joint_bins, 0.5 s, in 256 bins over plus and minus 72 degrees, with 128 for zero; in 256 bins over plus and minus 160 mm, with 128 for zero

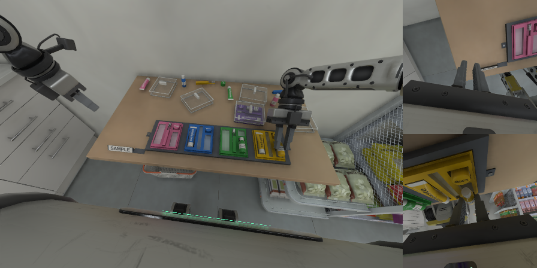R joints 96 34 -128 80 -50 94 32, 357 -233 33, -71 -1 -71, 1 -100 0, 20. L joints 103 89 -99 119 91 -83 5, 368 379 137, 16 -7 -99, -43 -90 0, 14. Torso joints 390. Base. Head 7 56. Camera 110 8 429, 55 7 -83, 12 -99 0

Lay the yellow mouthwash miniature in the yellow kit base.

126 127 128 126 128 127 127 41 128 128 128 128 128 128 128 33 128 128 128 128 128 128
